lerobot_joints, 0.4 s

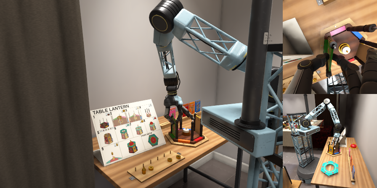R joints -63 53 -53 121 60 41 62, 571 172 927, -1 -9 -100, -3 -100 9, 1, tips 0 -13 176, 30 116 164, 0 12 178, -30 116 164. Torso joints 602. Base. Camera -551 699 1377, 94 -26 -21, -27 -96 -2
{"j1.pos": -63.2, "j2.pos": 52.9, "j3.pos": -53.1, "j4.pos": 120.7, "j5.pos": 59.7, "j6.pos": 41.4, "j7.pos": 62.0, "grip.pos": 1, "thumb_x.pos": 0.0, "thumb_y.pos": -13.0, "thumb_z.pos": 176.2, "index_x.pos": 30.3, "index_y.pos": 116.4, "index_z.pos": 164.1, "middle_x.pos": 0.0, "middle_y.pos": 11.7, "middle_z.pos": 178.1, "ring_x.pos": -30.3, "ring_y.pos": 115.5, "ring_z.pos": 164.3, "t1.pos": 601.9, "forward.pos": 0.0, "left.pos": 0.0, "turn_left.pos": 0.0}

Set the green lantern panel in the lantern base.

{"j1.pos": -63.2, "j2.pos": 52.9, "j3.pos": -53.0, "j4.pos": 120.7, "j5.pos": 59.7, "j6.pos": 41.4, "j7.pos": 62.1, "grip.pos": 3, "thumb_x.pos": 0.0, "thumb_y.pos": -15.5, "thumb_z.pos": 176.7, "index_x.pos": 30.3, "index_y.pos": 112.4, "index_z.pos": 166.1, "middle_x.pos": 0.0, "middle_y.pos": 12.9, "middle_z.pos": 178.2, "ring_x.pos": -30.3, "ring_y.pos": 112.5, "ring_z.pos": 167.0, "t1.pos": 601.9, "forward.pos": 0.1, "left.pos": 0.0, "turn_left.pos": 0.0}
